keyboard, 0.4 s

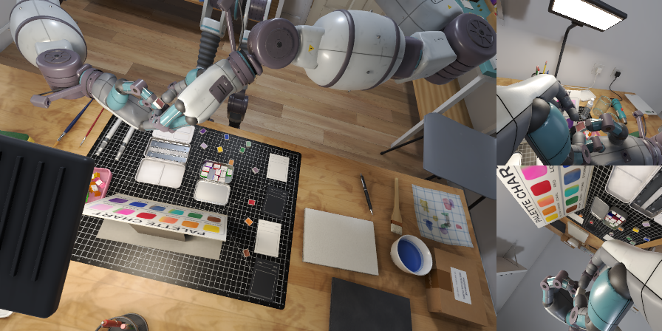R -110 392 338, 73 -64 -22, 61 77 -21, 3, tips 24 41 133, 27 74 135, 9 56 78. L -112 404 332, -75 64 16, 21 0 98, 11, tips 24 -36 134, 26 -80 136, 9 -54 93. Base. Camera 654, 15 87 47, 99 -17 0

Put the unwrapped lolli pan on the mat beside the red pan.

R> x3 L> a1 x4 thumb 0 -3 0 index 1 3 0
